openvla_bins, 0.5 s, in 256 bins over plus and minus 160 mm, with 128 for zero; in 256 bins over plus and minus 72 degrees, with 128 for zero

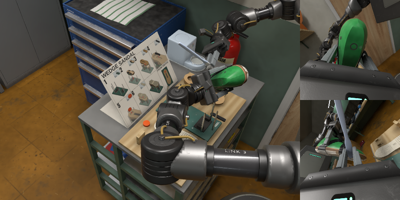R 245 -144 1132, -35 78 -52, -58 26 77, 17. L 271 -76 1006, 86 -38 35, 36 93 11, 73. Base. Camera 1096, 0 -67 -74

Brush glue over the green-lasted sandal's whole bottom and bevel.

103 155 149 93 99 143 0 128 128 128 128 128 128 146 128 128 128
